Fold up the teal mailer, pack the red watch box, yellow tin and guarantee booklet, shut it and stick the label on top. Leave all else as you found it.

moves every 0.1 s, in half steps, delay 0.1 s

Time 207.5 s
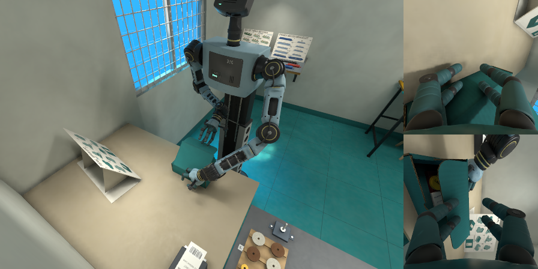C542 R502679435452545425476411462039t519472631i519528631m481528631r481472631e498650546 L480716397445577534436436542030t519523631i519477631m481477631r481523631e571635402

R501548504506500495500
R495544494506500495500r500499500
R489542486508500494500
R486536478509500496500
R482530473509500496500t499499500
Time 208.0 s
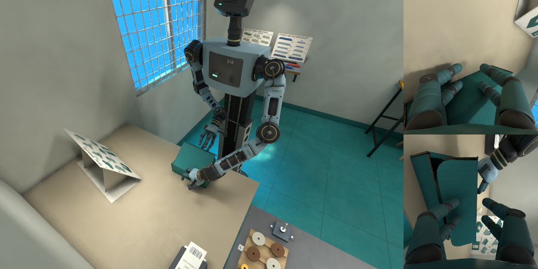C542 R502689434454551427472414457039t519473631i519528631m481528631r481472631e498650545 L480716397445577534436436542030t519523631i519477631m481477631r481523631e571635402

R486528478509500496500t499498500 Lm500501500
R489530486506500495500
R494532495506500495500
R500532503509500496500t500499501
R504528509512500493500
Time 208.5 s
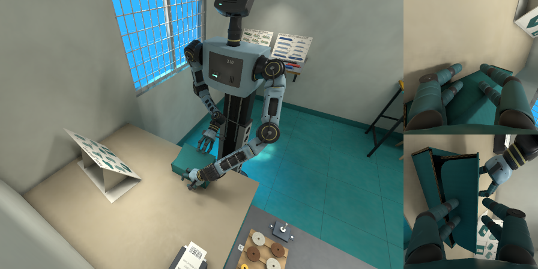C542 R500696431457558431469418451040t518471631i519528631m481528631r481472631e498652540 L479716397445577534436436542030t519523631i519477631m481477631r481523631e571635402

R508522514517500490500e501500494
R509518518522500486500
R509514518525500484500t501501500
R510516517531500482500
R510520517531500482500
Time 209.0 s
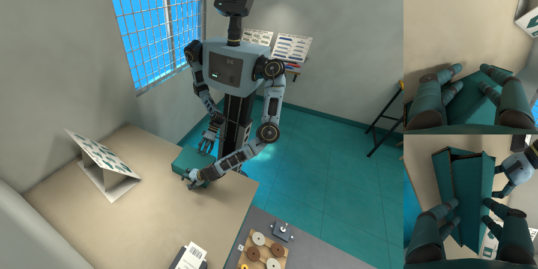C542 R501701434463571441462430440043t519471632i519530632m481530631r481472631e499652539 L480716397445577534436436542030t519523631i519477631m481477631r481523631e571635402

R509530516524500485500i500497499m500497499
R508540514514500489500
R506544511i500496499m500496499
R503540508
R502526506m500496499
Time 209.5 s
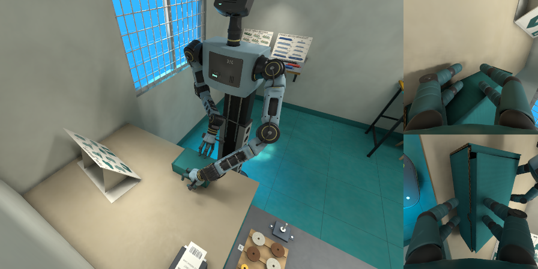C542 R503709437469582452456443431042t519472631i519529631m481530631r481472631e501652537 L480716397445577534436436542030t519523631i519477631m481477631r481523631e571635402

R504508505i500496500m500496500
R507480512m500496500
R513458520
R518442531i500499500m500499500
R522442539i500501500m500502500
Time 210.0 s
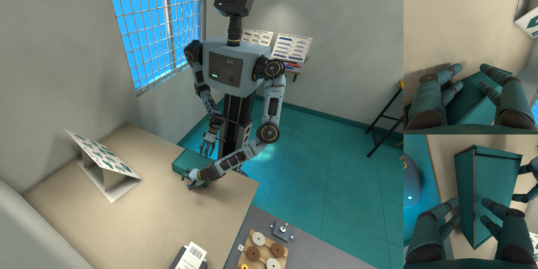C542 R505707439470582452456443431038t519472631i519526631m481526631r481472631e501651538 L480716397445576534436436542030t519523631i519477631m481477631r481523631e571635402

R517458530i500502500
R509478516
hold
hold
hold
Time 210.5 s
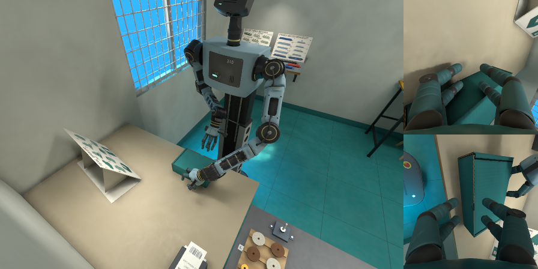C542 R508700443470582452456443431040t519472631i519528631m481528631r481472631e503650543 L480716397445577534436436542030t519523631i519477631m481477631r481523631e571635402

R492504529500500503500 L508480484
R482510556 L518460467
R472516586501500504500e460480570 L533438460
R467518600501502504500e453470580 L546424461
R467516597499502506500 L556412461
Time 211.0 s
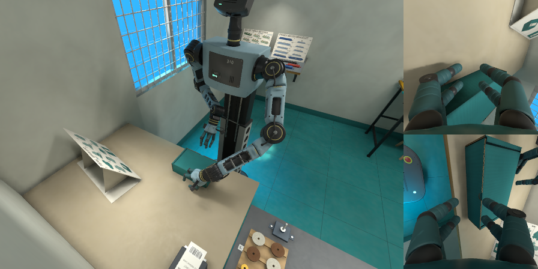C542 R504702453468582452457442431040t519472631i519528631m481528631r481472631e500648550 L483709391445577533436436542030t519523631i519477631m481477631r481523631e575633399

R472514583 L558402457
R482510553501500504500 L548394447499504498500
L532388436
L514388425498506497500
L501390422496508498500
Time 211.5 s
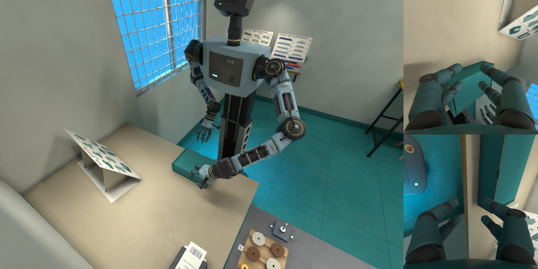C542 R500704466466581452458441431040t519472631i519528631m481528631r481472631e493642563 L493687380446577533436437544030t519523631i519477631m481477631r481523631e589623391

L493400428496508498500
L493416440496506498500
L495446464e484472485
L499474486
Lm500499500
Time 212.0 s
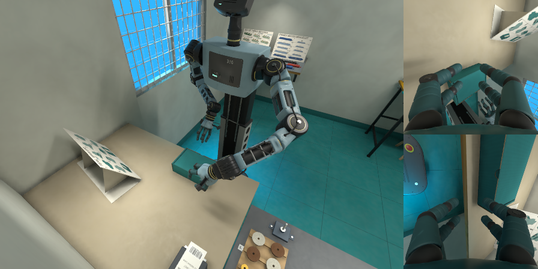C542 R500704466466581452458441431040t519472631i519528631m481528631r481472631e493642563 L492669366449579533437439548030t519523631i519477631m481477631r481523631e586615387

hold
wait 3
R500500503
R498500504 L498500504
hold
hold
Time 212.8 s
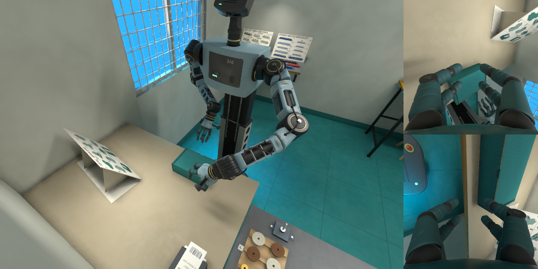C542 R499704466466581452458441431040t519472631i519528631m481528631r481472631e493642563 L492668366449579533437439548030t519523631i519477631m481477631r481523631e586614386

L500498503
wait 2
R501502502 L501500502
R501510502e499510498 L501508502e498510501
R501522502e499524498 L500522503e498524501
R500536503e498538501 L500536503e500538500
R500548503e500548500 L500548503e498548501
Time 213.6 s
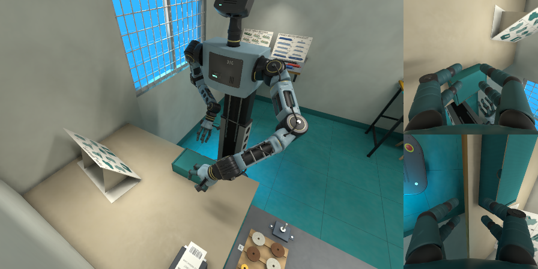C542 R500706466466581452458441431040t519472631i519528631m481528631r481472631e492643562 L492670366449579533437439548030t519523631i519477631m481477631r481523631e585615386

R500558503e499552498 L501558502e498554501
R501560502e500552497 L501560502e497554502
R501554502e500550497 L500554503e498552501
R500548503e500548500 L500546503e500548500
R500546503e500548500 L500546503e500548500
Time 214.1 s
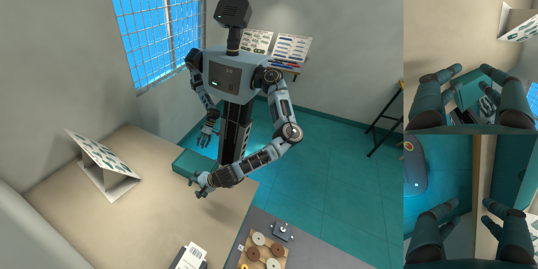C542 R500718466466581452458441431040t519472631i519528631m481528631r481472631e492654562 L492683366449579533437439548030t519523631i519477631m481477631r481523631e585627386

R500548503e500550500 L501548502e500548500
R501548502e500550500 L501546502e500550500
R501550502e500550500 L501546502e500550500
R500550500e500550500 L500548503e500550500
R500550503e500550500 L500550503e498550501
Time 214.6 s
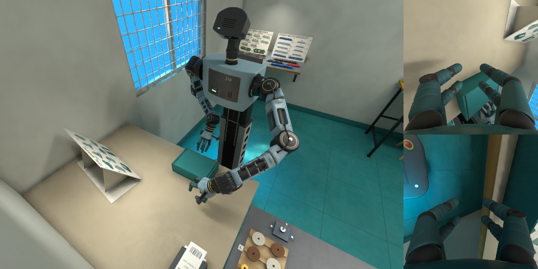C542 R500729467466581452458441431040t519472631i519528631m481528631r481472631e492665562 L492693366449579533437439548030t519523631i519477631m481477631r481523631e585637386

R500548503e500550500 L500548503e499550498
R500546503e498550501 L500546503e500550500
R501548502e500550500 L501546502e500550500
R501550502e500550500 L501548502e500550500
R501550502e500550500 L501548502e500550500
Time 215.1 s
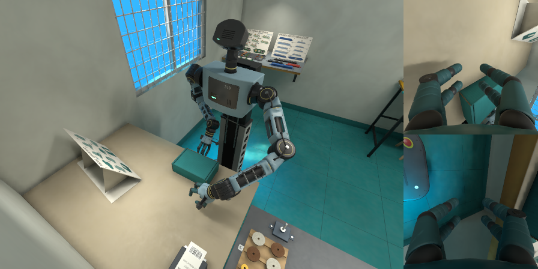C542 R499740467466581452458441431040t519472631i519528631m481528631r481472631e492676562 L492704366449579533437439548030t519523631i519477631m481477631r481523631e585649386

R498546501e500550500 L500546503e500548500
R498538501e500548503 L500538503e502546499
R500528503e500540503 L500528503e502536499
hold
hold
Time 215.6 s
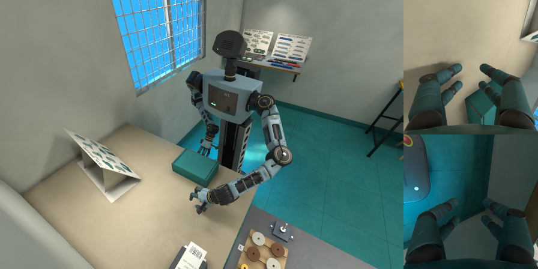C542 R499750467466581452458441431040t519472631i519528631m481528631r481472631e492687563 L492714366449579533437439548030t519523631i519477631m481477631r481523631e585659386

hold
hold
L507490492476508505500
L511482482453516510500i500499500r500501500
L517474472434522512500
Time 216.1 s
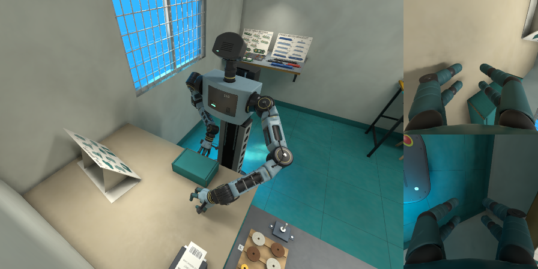C542 R499750467466581452458441431040t519472631i519528631m481528631r481472631e492688563 L493714365448581529439442554030t519523631i519477631m481477631r481523631e586659386

L517470470427524512500t500501500
L519468468420526510500
L518468467419528508500m500499500
L519470468420528503500
L519470468419526498500
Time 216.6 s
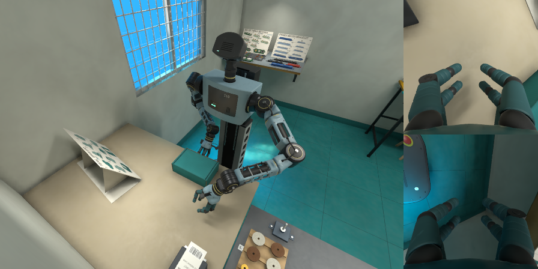C542 R499750467466581452458441431040t519472631i519528631m481528631r481472631e492688563 L496708356443582491457480588032t519524631i519476631m481476631r481524631e598655386

L518470467419524495500
L518470467418522494500i500499500r500501500
L518470467417522489500
L518470467416520485500t500501500
L518470467417518482500
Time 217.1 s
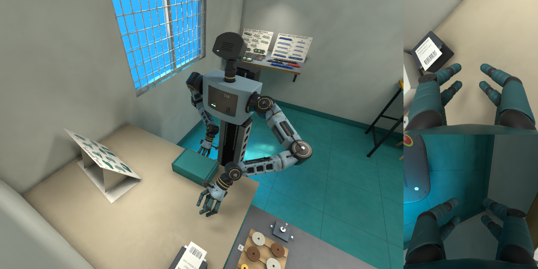C542 R499750467466581452458441431040t519472631i519528631m481528631r481472631e492688563 L501701347442567454475539589033t519524631i519476631m481476631r481525631e606652388

L516472465417514479500i500499500m500499500e509506506
L517472462418510477500
L516474461418508477500r500501500
L511484454418506474500
L506496448420502473500t500501500i500499500m500499500r500501500
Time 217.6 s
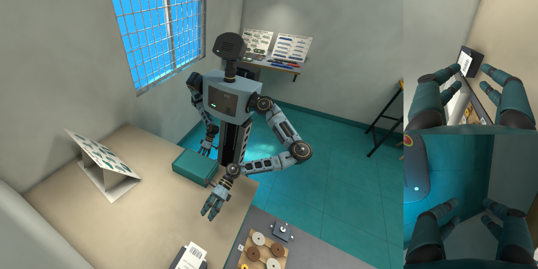C542 R499750467466581452458441431040t519472631i519528631m481528631r481472631e492688563 L504695338445538426494587549034t519525631i519475631m481475631r481525631e608654390

L494518439435500476500
L483534438452498483500
L485532456473498490500e456526498
Le476510498
hold
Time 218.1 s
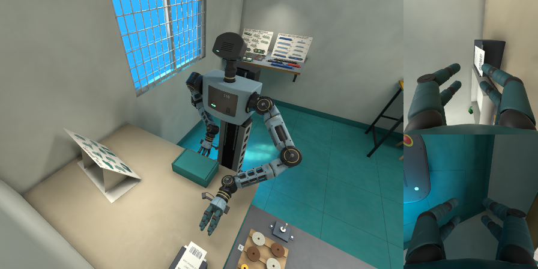C542 R499750467466581452458441431040t519472631i519528631m481528631r481472631e492688563 L502699326448514416507599512036t519526631i519474631m481474631r481526631e600662390

hold
hold
L492516486495500504500t500499500i500502500m500502500r500499500
L483534470488500507500m500501500
L478548461483500510500t500496499i500507498m500507499r500494499
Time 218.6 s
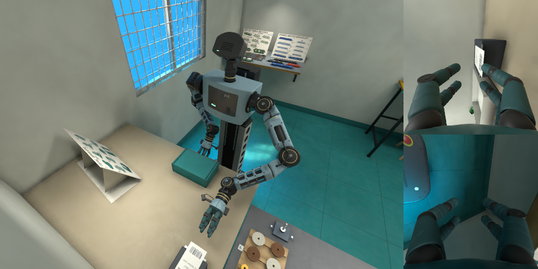C542 R499750467466581452458441431040t519472631i519528631m481528631r481472631e492688563 L502700324448511415506599509035t519526631i519475631m481475631r481525631e598663390

L478548461483502510500t500496500i500503500m500503500r500496500
L478538464488502507500t500496500i500506499m500506499r500495499
L478524467t500497500i500502500m500503500r500497500
L479510468i500504499m500504499r500496499
L480504470t500493498i500510497m500511497r500490497
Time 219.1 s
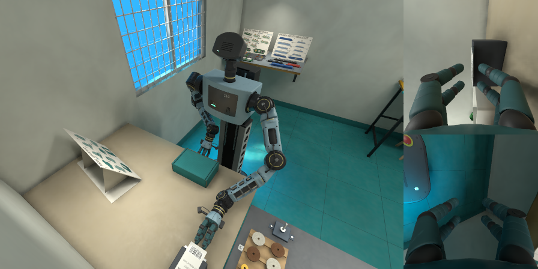C542 R499750467466581452458441431040t519472631i519528631m481528631r481472631e492688563 L497709315447500415500600500024t519520631i519481631m481481631r481520630e586671392

L487500480t500498500i500502500m500502500r500498500
L494500489t500495498i500507498m500507498r500494498
Lt500503501i500495502m500495502r500505502
Lt500498501i500501502m500501502r500499502
Li500501502m500501502
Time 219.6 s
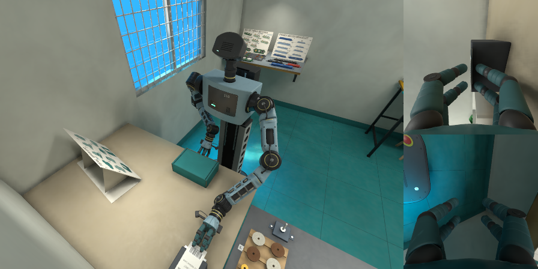C542 R499750467466581452458441431040t519472631i519528631m481528631r481472631e492688563 L494709312447500415501600500016t519517630i519485630m481486630r481515630e580671392

Lt500497501m500504501r500497501
Lt500496500i500505500m500505500r500496500
Lt500495500i500505500m500506500r500495500
Lt500495500i500505500m500506500r500495500
Lt500495500i500505500m500505500r500495500
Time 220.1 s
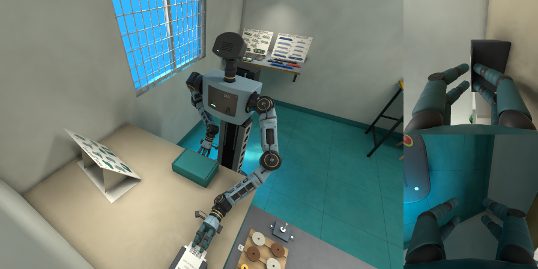C542 R499750467466581452458441431040t519472631i519528631m481528631r481472631e492688563 L494709311447500415501600500005t519511631i519490631m481491631r481511631e580671392

Lt500495500i500505500m500504500r500495500
Lt500495500m500500499r500495500
Lt500497498i500506497m500507496r500495497
R500500500 L500496500t500493496i500513493m500515493r500488494
L500486500511500494500t500489493i500520488m500521488r500482489
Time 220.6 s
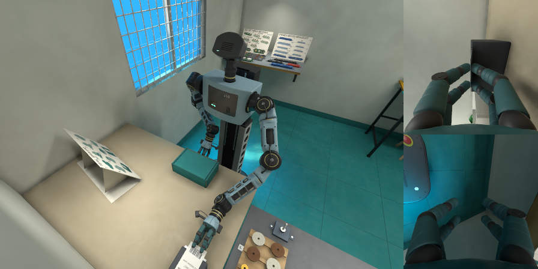C542 R499750467466581452458441431040t519472631i519528631m481528631r481472631e492688563 L494709312447500415501600500000t519507631i519493632m481493631r481507631e581671392

L499474498522500486500i500518490m500520490r500482490
L498462497528500484500m500519490
L498452497525500484500t500490495
L496448498520502487500
L497444500516502491500e518452477
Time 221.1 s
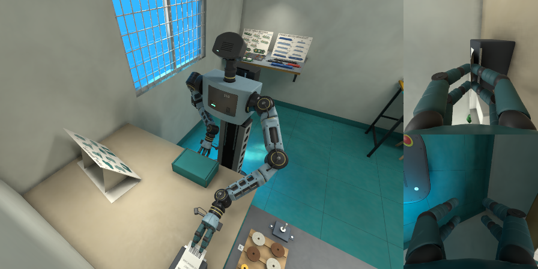C542 R499750466466581452458441431040t519472631i519528631m481528631r481472631e492688563 L494703310449519416510598515000t519506630i519495630m481495631r481506630e585666389

L498440504e517456480
L502436509505500496500
L508432514
L512430519
L509448516
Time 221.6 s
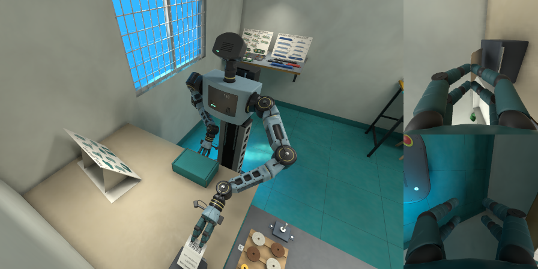C542 R499750466466581452458441431040t519472631i519528631m481528631r481472631e492688563 L495690312449525418514597521000t519506630i519495630m481495631r481506630e590657385

hold
hold
L500498503
hold
hold
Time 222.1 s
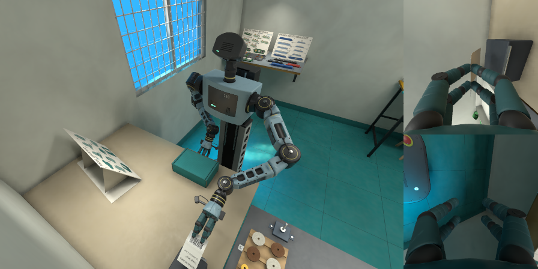C542 R499750466466581452458441431040t519472631i519528631m481528631r481472631e492688563 L495685313449526418514597521000t519506630i519495630m481495631r481506630e593654385

R500494503e500492500 L500492503e500492500
R500484503e500482500 L500482503e499480498
R500470503e500468500 L500468503e499468498
R501458502e500458500 L500456503e500458500
R501444502e500450500 L501444502e502450499
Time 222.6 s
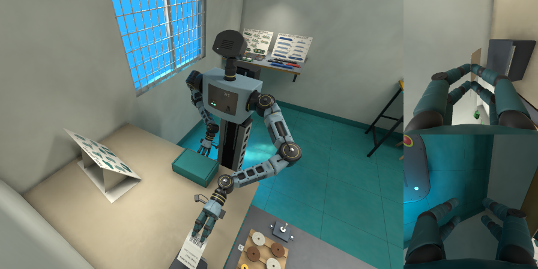C542 R499747467466581452458441431040t519472631i519528631m481528631r481472631e492686563 L495682313449525418514597521000t519506630i519495630m481495631r481506630e593651385

R501438502e500448503 L501436502e502444499
R500440503e500448503 L500438503e502446499
R500446503e500450500 L500444503e500448500
R498450501e500450500 L500448503e500450500
R498450501e500450500 L501448502e500450500
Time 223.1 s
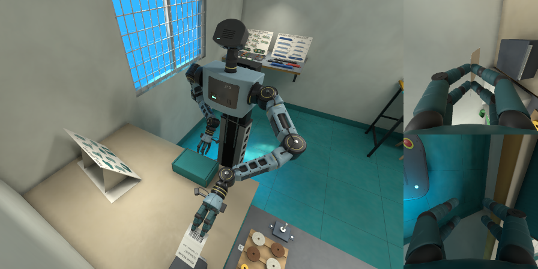C542 R499734467466581452458441431040t519472631i519528631m481528631r481472631e492674563 L495669313449525418514597521000t519506630i519495630m481495631r481506630e593640385

R501452502e500450500 L501450502e500452500
R501450502e500450500 L501450502e500450500
R501450502e500450500 L500448503e500450500
R500448503e500450500 L500446503e500450500
R500448503e500450500 L500448503e500450500
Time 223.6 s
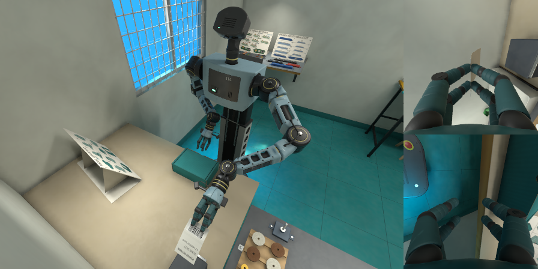C542 R499723466466581452458441431040t519472631i519528631m481528631r481472631e493663563 L495658313449525418514597521000t519506630i519495630m481495631r481506630e593628385

R500450503e500450500 L500450503e500450500
R500450503e499450498 L500448503e500450500
R500452503e499450498 L500448503e500450500
R501450502e500450500 L500448503e500450500
R501450502e500450500 L500448503e500450500
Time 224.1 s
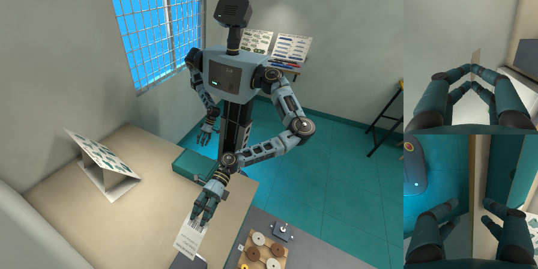C542 R499712467466581452458441431040t519472631i519528631m481528631r481472631e492652563 L495647313449525418514597521000t519506630i519495630m481495631r481506630e593617385

R501454502e499450498 L500454503e498452501
R500466503e499454496 L501464504e498458501
R500480503 L501478504
hold
hold
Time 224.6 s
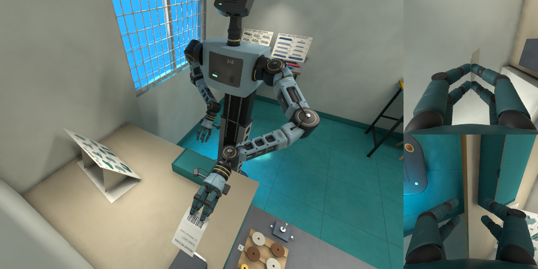C542 R500704467466581452458441431040t519472631i519528631m481528631r481472631e492642563 L495639313449525418514597521000t519506630i519495630m481495631r481506630e593607385

R494496499498502497500t500501499i500499500m500499500r500501500 L500498507
R466492488489508478500 L498506534
R432484473479516458500t500501500m500500501r500500501 L498516567502500499500
R400476460473524440500t500504500i500494499m500495499r500505499 L495524601
R381470451472528429500t500503500i500497500m500497500r500504500e382480499 L493528620503500498500t500491496r500482490
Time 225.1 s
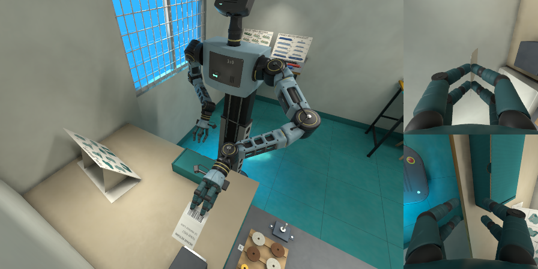C542 R493703463475582448445444438038t519473631i519527631m481527631r481472631e488641564 L495641320449526418514597522000t519506630i519495630m481495631r481506630e594608385

R372464446484532425500t500505499i500491498m500491498r500509498e363480477 L494532632
R370460443498532424500t500502500i500499500m500498500r500502500e362480456 L493534635503500498500
R374460442521536432500t500503499i500495499m500496499r500504499e385496423 L493536635
R386458441541540444500t500499501i500502501m500502501r500498501e413516393 L495536634504500499500
R404458442556544461500t500502500i500496500m500496500r500504500e444530365 L498536634
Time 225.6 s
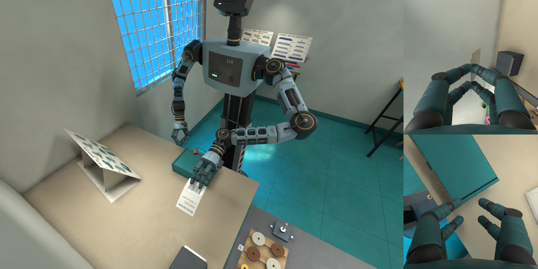C542 R465696451506585448410482460026t519478630i519520630m481521630r481479630e461638558 L494649349449529419516596524000t519506630i519495630m481495631r481506630e596613388

R422462443562550476500t500499501i500502501m500502501r500498501e464532345 L498536634
R442466443564556492500t500503499i500495499m500496499r500504499 L498536634502498499500
R464474439562560503500t499500500i500500501m500500501r500500501 L496536635503498498500e456552525
R502482436550552510500t500503499i500495499m500495499r500505499 L495536636e452552529
R536492438535538514500t500499501i500502501m500501501r500499501 L495536636504500499500e449554536
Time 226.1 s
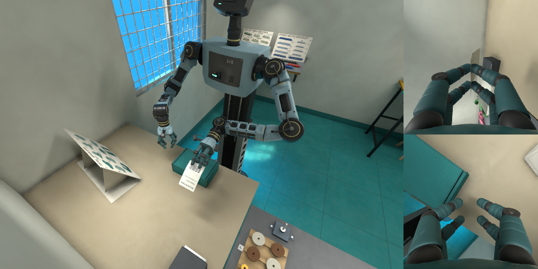C542 R449689439506599488400506498023t519479630i519519631m481519631r481480631e453643525 L493657378450531419517595526000t519506630i519495630m481495631r481506630e591624393

R542498459520520510500t500500501 L496536635e448558544
R527500482508508507500 L496534635504500499500e446560551
Rr500499500 L496536635e444558559
Ri500501500m500501500 L493540635503500498500e445556566
L493546630e450554577
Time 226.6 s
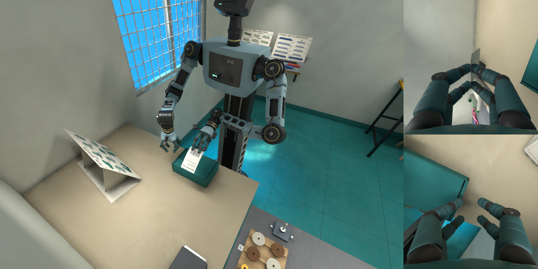C542 R455689432500600500401500511025t519479631i519520631m481520631r481480631e456644508 L493665407451534420517594529000t519506630i519495630m481495631r481506630e579636402

L492556623503500498500e468558594
L492572606e490558607
R506500498 L495586586503500498500
R529502488 L494588552
R553506478 L496584521504500499500
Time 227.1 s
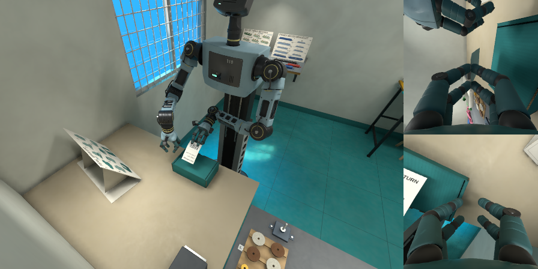C542 R455689432500600500401500511025t519479631i519520631m481521631r481480631e456644508 L491680431452535420519594530000t519506630i519495630m481495631r481506630e573649423

R575510467 L498574501506500498500
R584512462 L502564496509502496500
R586512461 L504552502512502493500
R582516463 L506542508514502492500
R572526466 L507536512516500491500
